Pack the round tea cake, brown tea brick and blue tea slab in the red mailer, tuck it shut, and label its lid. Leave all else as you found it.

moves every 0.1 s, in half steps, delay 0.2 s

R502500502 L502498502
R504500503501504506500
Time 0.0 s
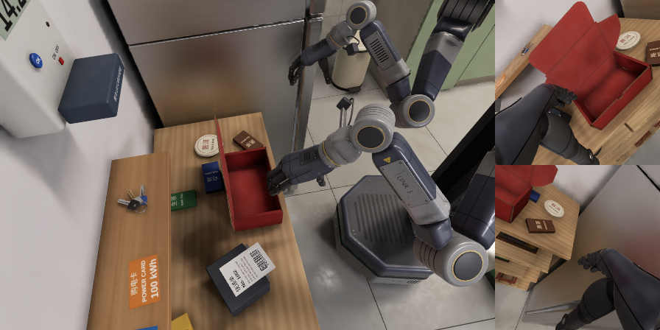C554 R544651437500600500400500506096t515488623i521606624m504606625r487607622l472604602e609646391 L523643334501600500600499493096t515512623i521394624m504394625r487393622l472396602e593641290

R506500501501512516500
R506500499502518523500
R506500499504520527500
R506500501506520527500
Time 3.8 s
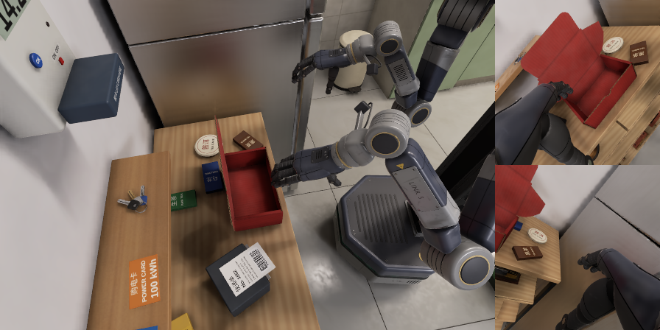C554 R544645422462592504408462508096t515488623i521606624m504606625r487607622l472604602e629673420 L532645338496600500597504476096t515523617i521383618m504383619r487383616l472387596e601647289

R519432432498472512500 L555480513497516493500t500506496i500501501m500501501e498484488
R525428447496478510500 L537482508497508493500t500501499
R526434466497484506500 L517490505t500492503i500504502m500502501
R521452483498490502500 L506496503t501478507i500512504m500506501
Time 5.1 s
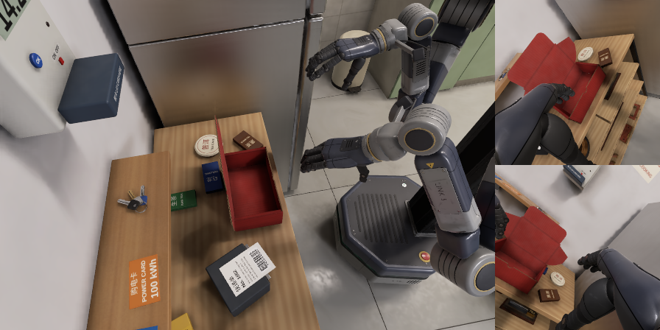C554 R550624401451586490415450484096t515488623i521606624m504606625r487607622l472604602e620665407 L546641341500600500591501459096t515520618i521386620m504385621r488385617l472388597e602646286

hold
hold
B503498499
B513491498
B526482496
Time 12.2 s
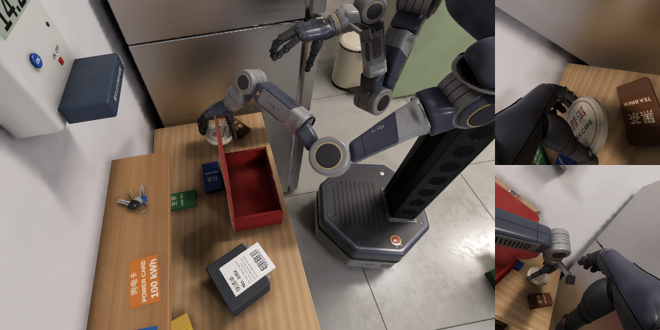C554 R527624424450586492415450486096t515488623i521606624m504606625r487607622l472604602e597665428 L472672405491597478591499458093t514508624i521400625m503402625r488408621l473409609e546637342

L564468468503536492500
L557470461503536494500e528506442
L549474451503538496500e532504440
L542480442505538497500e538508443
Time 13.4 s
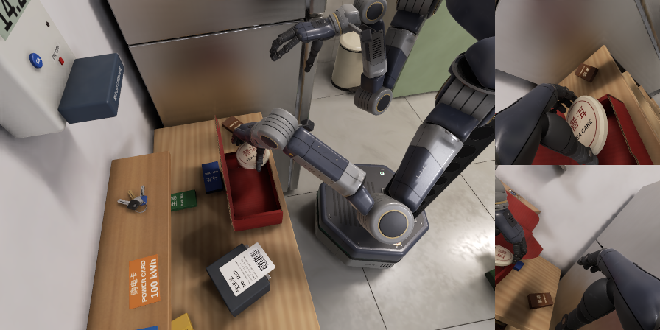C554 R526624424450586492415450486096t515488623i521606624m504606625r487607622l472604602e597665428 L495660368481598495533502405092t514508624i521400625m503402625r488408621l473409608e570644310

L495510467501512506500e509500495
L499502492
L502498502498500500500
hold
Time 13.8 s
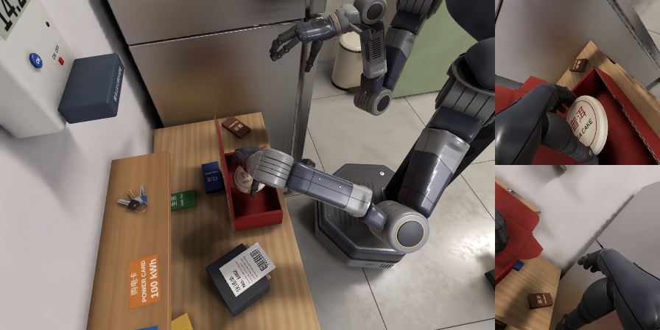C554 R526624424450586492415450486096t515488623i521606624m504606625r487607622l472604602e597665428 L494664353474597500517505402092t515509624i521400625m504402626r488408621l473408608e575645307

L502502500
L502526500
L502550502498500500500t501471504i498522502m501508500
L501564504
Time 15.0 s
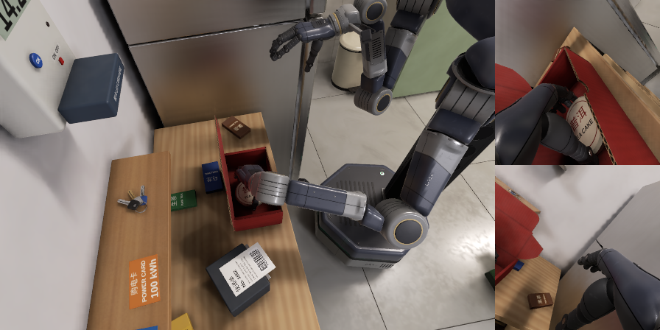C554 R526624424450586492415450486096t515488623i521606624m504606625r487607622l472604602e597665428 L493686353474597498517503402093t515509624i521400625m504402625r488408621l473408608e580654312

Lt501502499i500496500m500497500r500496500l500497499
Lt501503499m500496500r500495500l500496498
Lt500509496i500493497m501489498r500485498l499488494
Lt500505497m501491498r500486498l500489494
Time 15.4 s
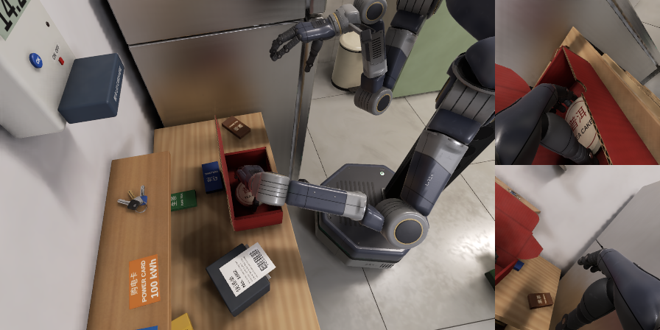C554 R526624424450586492415450486096t515488623i521606624m504606625r487607622l472604602e597665428 L493686353474597498517503402096t515512623i521396625m503399626r488405621l473405607e580654312

Lt500501499l499489494
Li500499499m500499499l499494496
hold
hold
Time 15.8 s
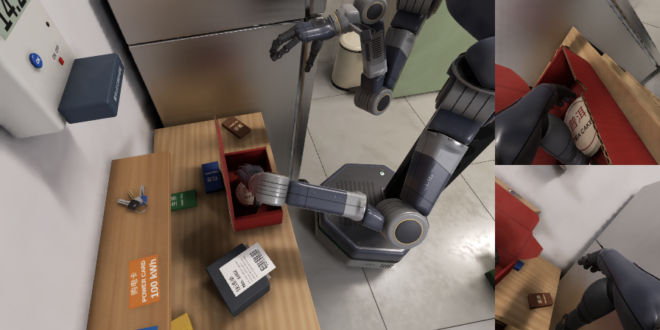C554 R526624424450586492415450486096t515488623i521606624m504606625r487607622l472604602e597665428 L494686354474597498517503402096t515517620i521390622m504390624r487391620l473394601e580654312

L502468500l500499499e490484488
L502438502e483472481
L501426504
L502424512t500503498i500497498m500497498r500497498l500497498
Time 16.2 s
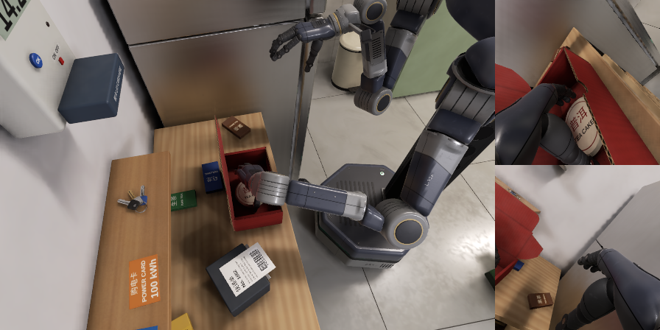C554 R526624424450586492415450486096t515488623i521606624m504606625r487607622l472604602e597665428 L493683354474597498517503402096t515516621i521391622m504390623r487390620l472394601e580653311

L505430541501494496500i500497498
L506442572501486494500t500504498i500496498m500496498r500496498l500496497
L503460594501480494500r500497499l499496497e461484516
L499476605501478494500
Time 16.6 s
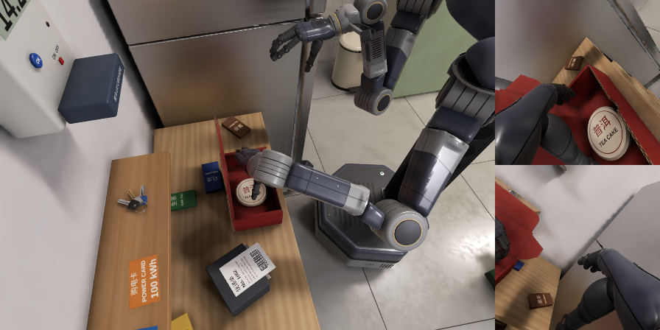C554 R526624424450586492415450486096t515488623i521606624m504606625r487607622l472604602e597665428 L494666360476597498521503402096t515518619i521388620m504388622r487388618l473394601e573646310

L492488608499478494500l499496497
L486496607499478494500
L479506604501476496500
L475516601501474496500e452486559
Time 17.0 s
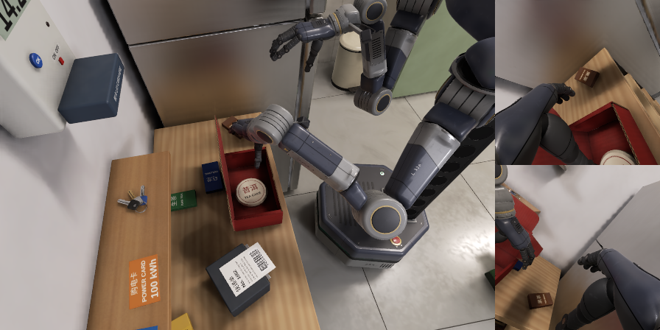C554 R526624424450586492415450487096t515488623i521606624m504606625r487607622l472604602e597665427 L492662382481598493537501407096t515520619i521387619m504386621r487385617l473393601e561643318

L473528599503472496500e457490562
L470538594502472498500e465496567
L471550588502474498500
L474556583504474499500
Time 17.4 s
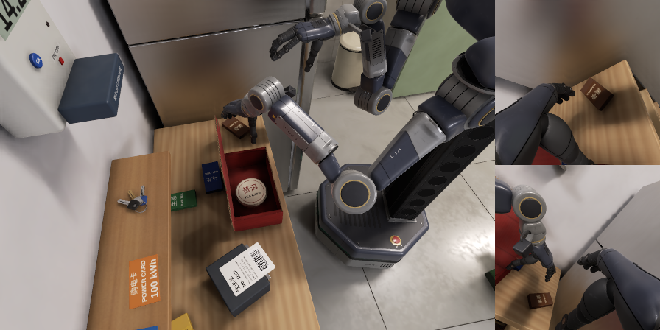C554 R526624424450586492415450487096t515488623i521606624m504606625r487607622l472604602e597665428 L487665402486599491552500415096t515520619i521387619m504386621r487385617l473393600e553641328

L479554567504478501500
L483542552502482500500
L491524527502490500500
hold
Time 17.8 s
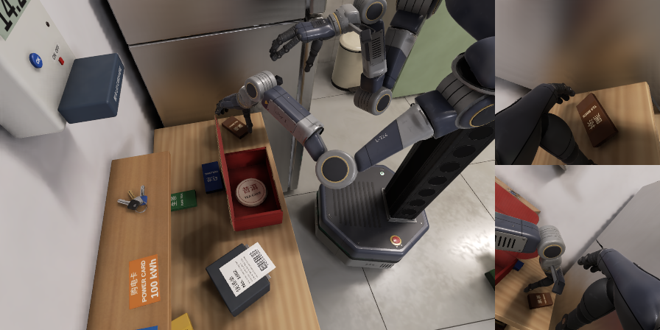C554 R526624424450586492415450487096t515488623i521606624m504606625r487607622l472604602e597665428 L481677420489599491568500426096t515520619i521387619m504386621r487385617l473393600e548642343

L502500498
hold
hold
hold
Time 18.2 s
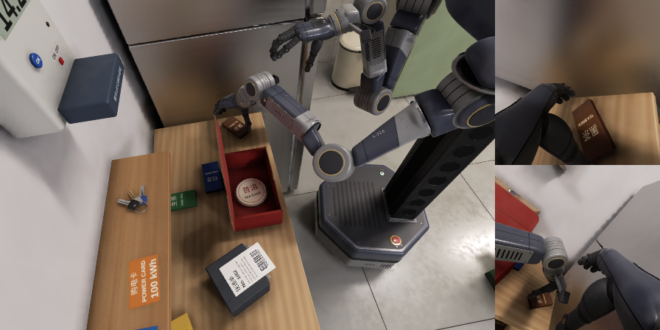C554 R526624424450586492415450487096t515488623i521606624m504606625r487607622l472604602e597665428 L480680423490599491571501429096t515520619i521387619m504386621r487385617l473393600e548642347

L502512498
L502526498
L503530496
L502526498502500502500
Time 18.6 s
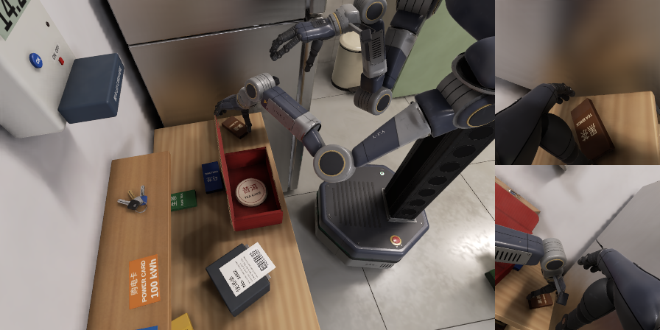C554 R526624424450586492415450487096t515488623i521606624m504606625r487607622l472604602e597665428 L480683423490599491571501429096t515520619i521387619m504386621r487385617l473393600e549644347

L502516498
hold
hold
Lt500495503i500503502m500505503r500505503l499505503
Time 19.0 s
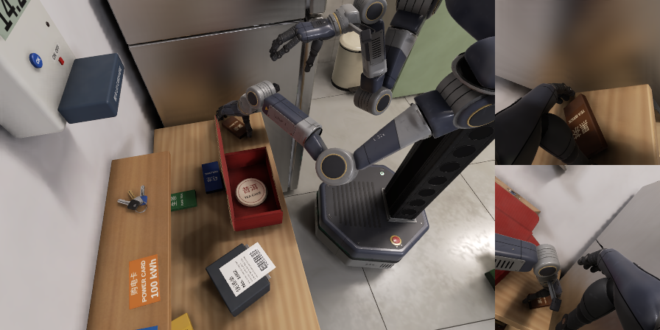C554 R526624424450586492415450487096t515488623i521606624m504606625r487607622l472604602e597665428 L480687423489599492571502429096t515520619i521387619m504386621r487385617l473393600e550646346

Lt500488505i500510505m500512504r500513504l499511506
Lt500488505i500510506m500513504r500513504l499510506
Lt500490503i500510504m500512502r500511502l500505503
Lt500494502i500509502m500502501r500507501l500501501
Lt500499500i500498499m500501500r500501500l500495498
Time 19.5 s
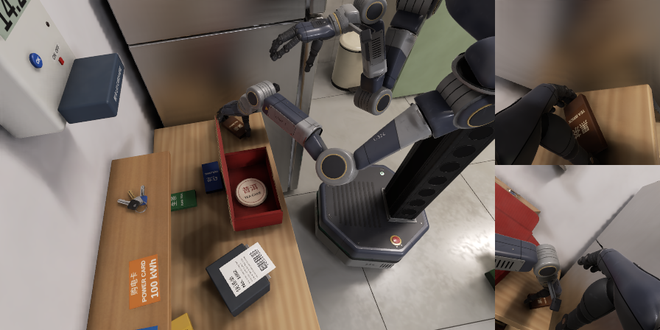C554 R526624424450586492415450487096t515488623i521606624m504606625r487607622l472604602e597665428 L480687423489599492571502429096t515511623i521394624m504396625r487396621l473405607e550646346

Lt499486503i500501501m500504501r500502500
Lt500473503i499507502m500507500r500502501
Lt500472503i499513503m500508501r500504501
Lt500472503i499516504m500514500r501505501l500501500
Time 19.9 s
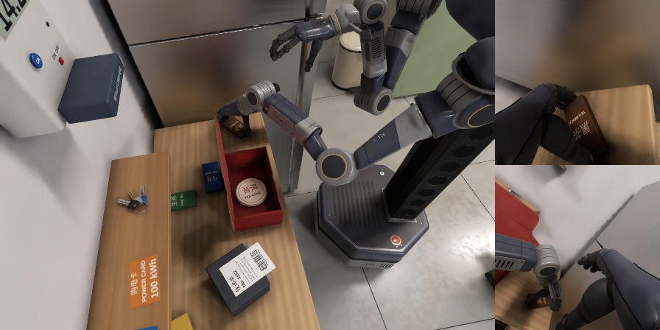C554 R526624424450586492415450487096t515488623i521606624m504606625r487607622l472604602e597665428 L480686423489599492571502429096t516510623i521396624m504398625r487399621l472402605e550646346

Lt499470503i500519504m500517500l500505502
hold
Lt499468503m501515500
L502496498
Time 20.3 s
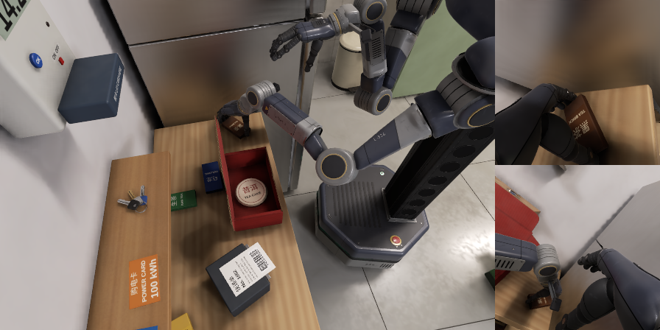C554 R526624424450586492415450487096t515488623i521606624m504606625r487607622l472604602e597665428 L480686423489599492571502429096t516508624i521397625m503398625r487399622l472403606e550646346

L503472492500504500500e492486489
L507444481500508500500
L515430458498514498500
L525430437498520498500
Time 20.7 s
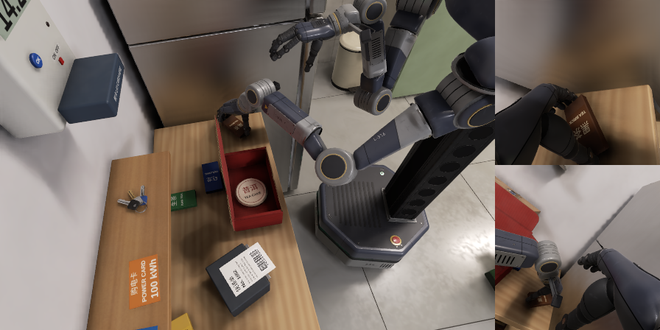C554 R526624424450586492415450487096t515488623i521606624m504606625r487607622l472604602e597665428 L480682422489599492569502428096t516509624i521398625m504399625r488400622l472405607e550644345

L529434424498524498500
L530440420498526498500
L530450414498526498500e520488438
L531460410498526498500i499516503r500504501e527492437
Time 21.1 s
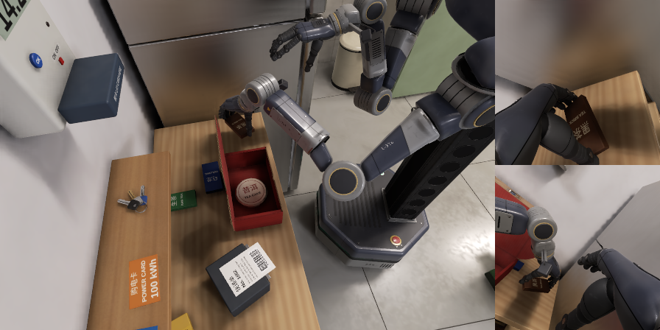C554 R526624424450586492415450486096t515488623i521606624m504606625r487607622l472604602e597665427 L486666405489599493555500417096t515509624i521398625m504399625r488400622l472405607e552641331

L530474406500526498500e534500443
L528484403500526498500e539506448
L523494400500524500500e540506454
L515502399502522500500e539506460
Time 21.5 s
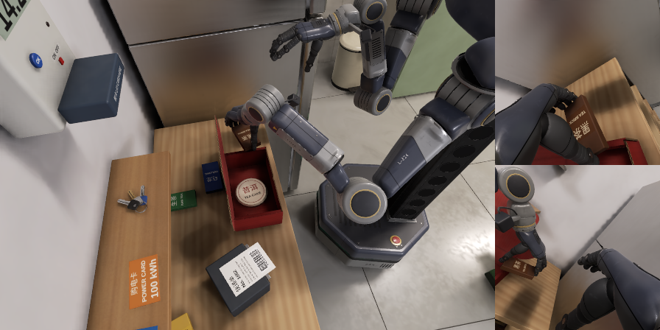C554 R526624424450586492415450486096t515488623i521606624m504606625r487607622l472604602e597665427 L493660385488599495537500407096t515509624i521398625m504399625r488400622l472405607e560641318

L507508398502520500500e534504467
L502512401500518500500e527500472
L500512417500516502500e520496479
L498508437500512502500e512494486
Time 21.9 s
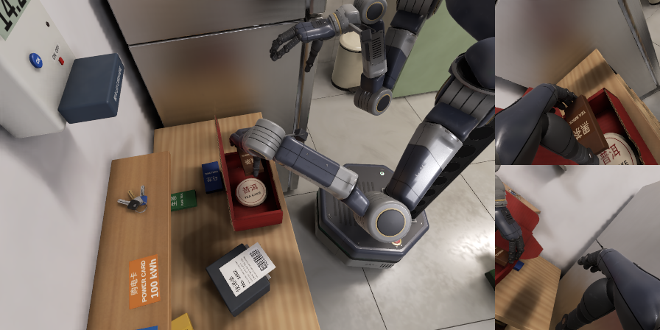C554 R526624424450586492415450486096t515488623i521606624m504606625r487607622l472604602e597665427 L494662362487599498522501403096t515509624i521398625m504399625r488400622l472405607e568642310

L499504467
L501500492500502500500
hold
hold
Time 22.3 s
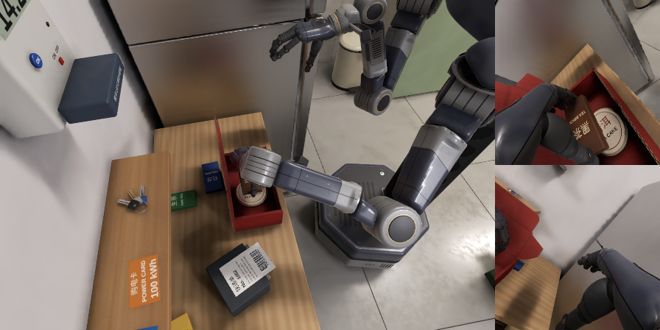C554 R526624424450586492415450486096t515488623i521606624m504606625r487607622l472604602e597665428 L494664353486599500517502401096t515509624i521398625m504399625r488400622l472405607e570642308

L502520502
L502544502
L502556502498500500500
L502556502498500502500
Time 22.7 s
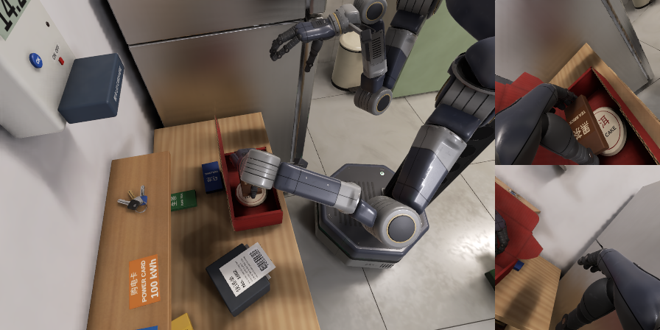C554 R526624424450586492415450486096t515488623i521606624m504606625r487607622l472604602e597665428 L494667353486599500516502401096t515509624i521398625m504399625r488400622l472405607e570643308

L503544505
L504530503
L504520503
L502516502t500475504i500511503m500510500r500502500
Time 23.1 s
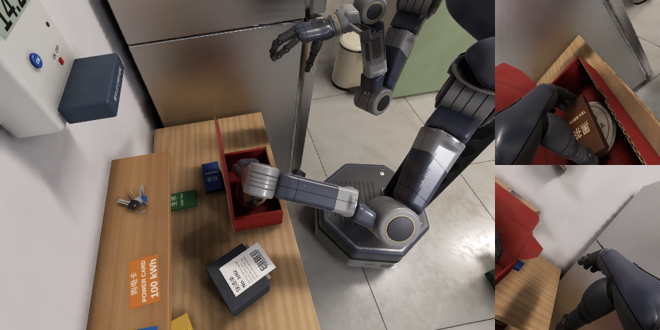C554 R526624424450586492415450486096t515488623i521606624m504606625r487607622l472604602e597665428 L494678354486599499517501401096t515509624i521398625m504399625r488400622l472405607e573648311

L502508500t500492502i500504501m500503500r500501500
Lt500501500i500499500m500499500r500499500l500499500e499496496
Lt500502499i500499499m500498500r500498500
Lt500502499i500497499m500496500r500496500l500498499
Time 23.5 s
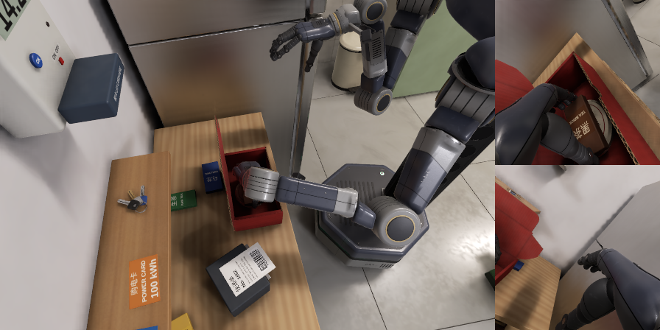C554 R527624424450586492415450486096t515488623i521606624m504606625r487607622l472604602e597665428 L494681354486599499516502401096t516510624i521397625m504398625r487400622l472405607e574650312

Lt500503499i500496498m500496499r500495500l500496498
L502500502t500505498i500491496m500494498r500492498l500492496
Lt500503498l500486492
Li501493496l499489493
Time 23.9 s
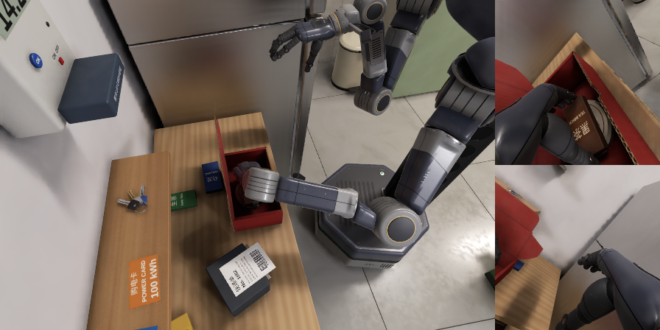C554 R526624424450586492415450486096t515488623i521606624m504606625r487607622l472604602e597665428 L494682354486599499516502401096t516514622i521395624m504394625r487395622l472404606e574649311

Li501497499
Li500499499
hold
hold
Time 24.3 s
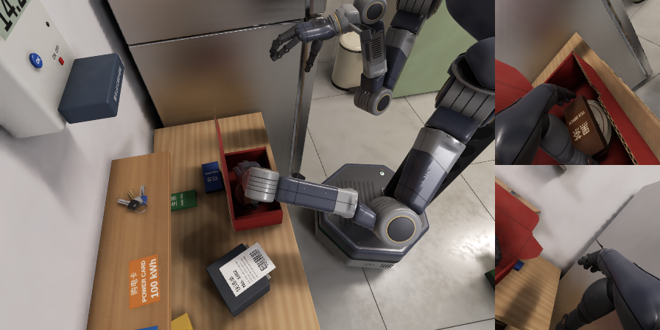C554 R526624424450586492415450486096t515488623i521606624m504606625r487607622l472604602e597665428 L494682354486599499516501401096t516516621i521391623m504390624r487390620l472393601e574649311

hold
hold
L502468500
L506438503
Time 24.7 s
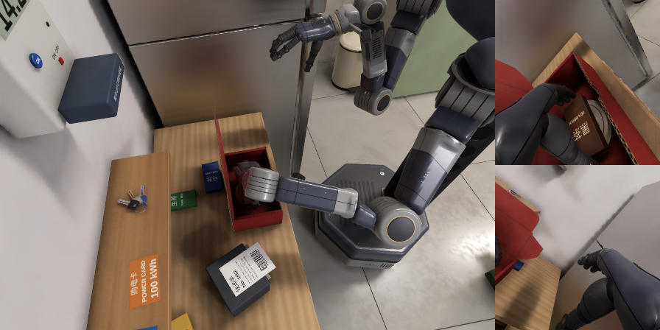C554 R526624424450586492415450486096t515488623i521606624m504606625r487607622l472604602e597665428 L494682354486599499516501401096t516516621i521391622m504390623r487390620l472394601e574649311

L520428513
L537440522498500500500
L540484525496500499500e515506492
L537530520
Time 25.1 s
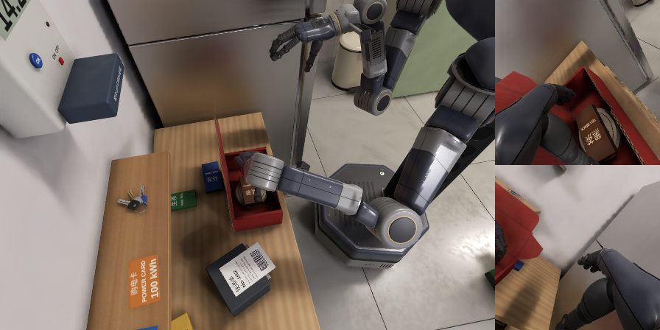C554 R526624424450586492415450486096t515488623i521606624m504606625r487607622l472604602e597665428 L497670355485599499516501401096t516516621i521391622m504390623r487390620l472394601e573646310

L533542511500506498500
L530532501500512500500
L537516496500518500500
L548504494500524500500
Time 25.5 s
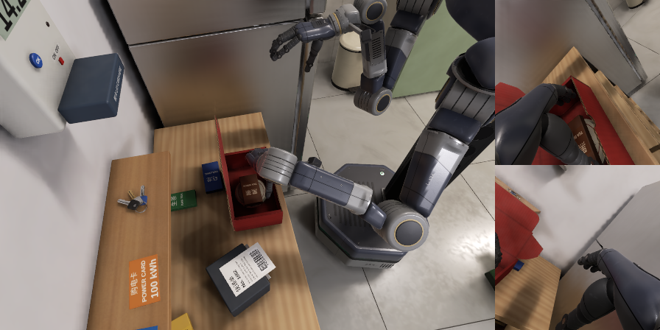C554 R526624424450586492415450486096t515488623i521606624m504606625r487607622l472604602e597665427 L504674359486599498513500401096t516516621i521391622m504390623r487390620l472394601e578650309

L550500494500526500500
L541494495498522500500i501501500
L512476498498512500500
L485454504i501500500e467466489
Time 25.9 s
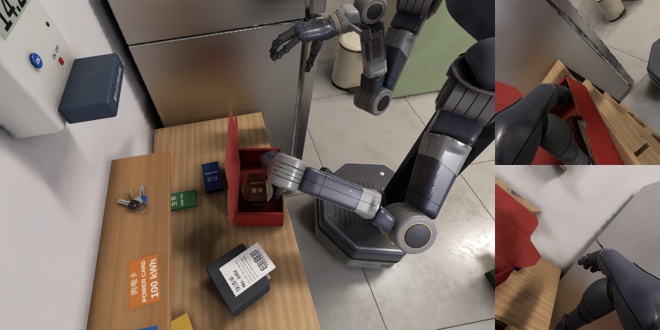C554 R526624424450586492415450486096t515488623i521606624m504606625r487607622l472604602e597665427 L514676357485599500496500400096t516516621i520390622m504390623r487390620l472394601e583653309

L483442503e464462486
L496442501e473470490
L502464502
L502486502
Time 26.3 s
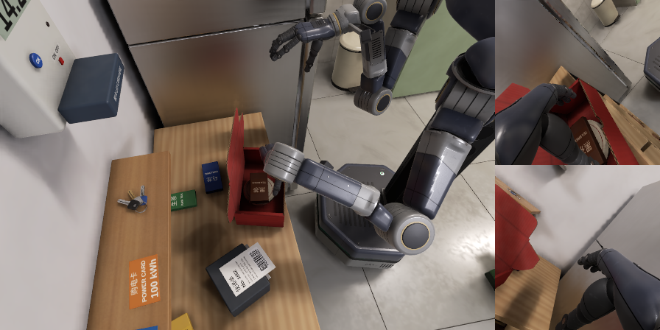C554 R526624424450586492415450487096t515488623i521606624m504606625r487607622l472604602e597665428 L512666357486599500493499400096t516516621i521391622m504390623r487390620l472393601e579648306

hold
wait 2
Rt500497499i500504498m500502499
Rt499489495i500513494m500508496r500505498l500502499
Rt499482489i500519488m500515490r500509495l499507495
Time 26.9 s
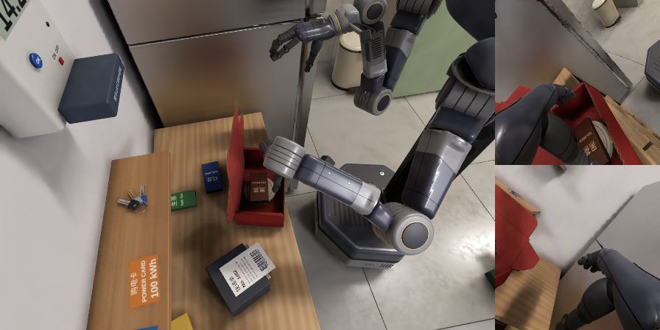C554 R526624424450586492415450486096t515488623i521606624m504606625r487607622l472604602e597665428 L512663357486599500493499400096t516516621i521391622m504390623r487390620l472393601e577646306

Rt501480486i500520486m500516489r500518488l498515488
Rt502486488i500514488m500515488r500519486l498517485
Rm500511491l499512488
Rt498497497r500507493
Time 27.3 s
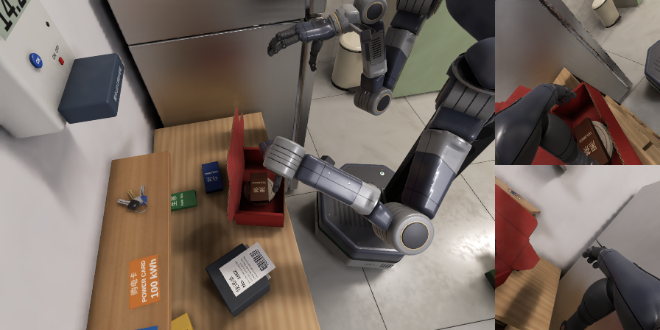C554 R526624424450586492415450486096t515468611i521625612m504622615r487620614l471614595e597665428 L512663357486599500493499400096t516516621i521391622m504390623r487390620l472393600e577646306

Rt499499499l499504495
Ri500500499l499504496 L504496501502500500500
L508482499508494499500
Rt500500499l499502497 L515468496516488499500
